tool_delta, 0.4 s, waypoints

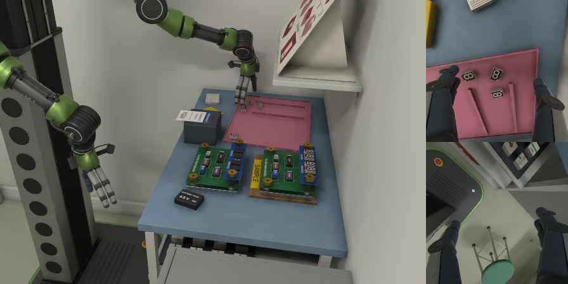R -315 721 917, 23 96 -17, 60 -28 -75, 126, tips 0 -75 146, 12 74 147, -12 74 147. L 147 654 1483, 0 100 0, 48 0 88, 126, tips 0 74 146, 12 -72 147, -12 -73 147. Base. Camera 1503, 1 51 86, 100 -2 0

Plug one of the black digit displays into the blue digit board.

R500500500500500500500i500500500m500500500 L498486498500500471482t500489500i500511499m500511499 B500500500
